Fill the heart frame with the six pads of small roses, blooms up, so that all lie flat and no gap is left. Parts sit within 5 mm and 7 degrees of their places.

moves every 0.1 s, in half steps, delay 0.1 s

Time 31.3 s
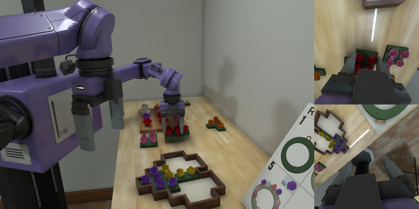C517 R469554362500600500460500408094e400514316 L510602472500600500400500500059e479547550

L500446492502518500500
L500472482502536500500
L500488473500554500500
L499498463500574500500
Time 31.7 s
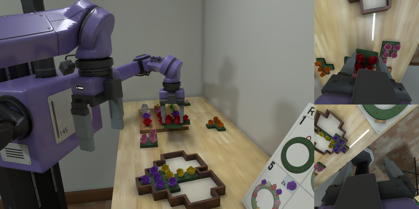C517 R468554362500600500460500408094e400514316 L510591470500600500401500510059e480543548

L498500456500588500500e532506471
L497502454500594500500
L499500452498596500500
L499500454498596500500
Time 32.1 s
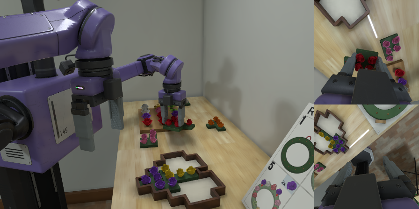C517 R468554362500600500460500408094e400514316 L510591462500600501423499564059e487543541

L499500454498596500500e530508462
L499500454500596500500e533518458
L499500452500596500500
L499500452500596500500
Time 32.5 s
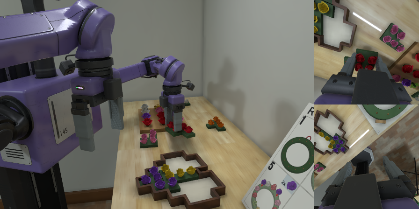C517 R468554362500600500460500408094e400514316 L510591455500600501466499594059e491544536

L497500452498596500500
L497500454498598500500
L497500454498598500500e522524458
L499500454500596500500e524528452
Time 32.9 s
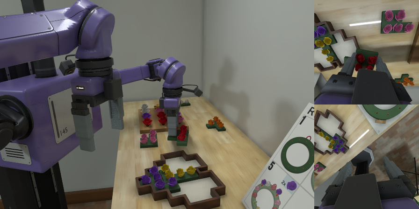C517 R468554362500600500460500408094e400514316 L509591446500600500526500596059e497547528

L499500454500594500500e522530450
Re500498498 L499498454500592500500e519528453
L498502458498588500500e516530452
L499500463498574500500
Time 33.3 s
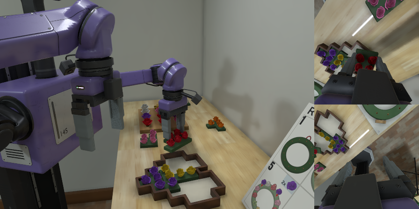C517 R469554362500600500460500408094e400514316 L509591438500600501577500564059e501552519

L499502471498558500500
L500508484500538500500
L498514491500522500500
L499522498
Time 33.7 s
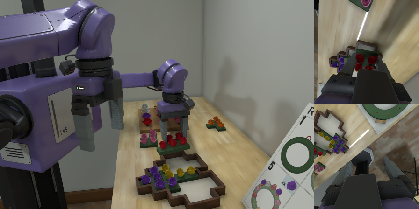C517 R468554362500600500460500408094e400514315 L509591432500600500596500529059e502556513

L500524498
L500520500
L500514500
hold
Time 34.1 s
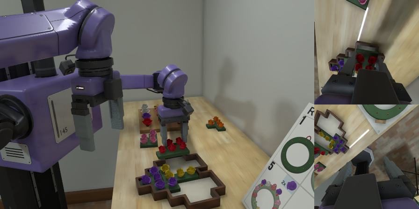C517 R468554362500600500460500408094e400514315 L509595431500600500597500526059e502559513

hold
hold
L498508500
L498518501
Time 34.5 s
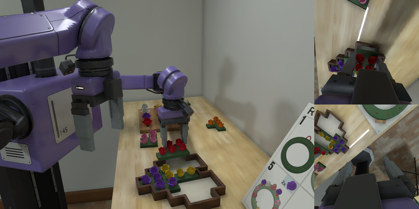C517 R468554362500600500460500408094e400514315 L509596431500600500597500526059e502559513

L498524501
L500524502e498522501
L500520500
L500520500
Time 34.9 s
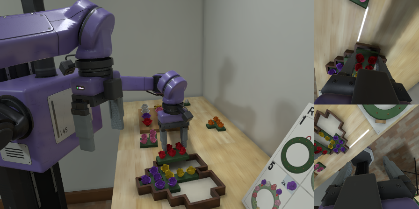C517 R468554362500600500460500408094e400514315 L509600432500600500597500526059e502562513

L500518500
L500518500
L500518500
L500518500
